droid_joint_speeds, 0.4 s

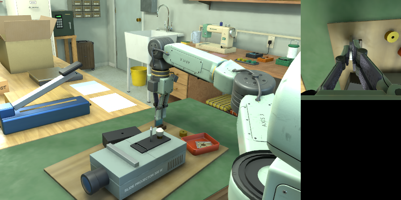R joints 68 106 -90 60 -76 98 90, 741 -381 63, 0 0 -100, -99 11 0, 5. Torso joints 585. Base. Camera 173 327 471, 61 -71 -36, -75 -66 2

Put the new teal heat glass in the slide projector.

[-0.02, 0.04, 0.01, -0.04, 0.02, 0.04, -0.02, 1.00, 0.000, 0.000, 0.000, 0.000]
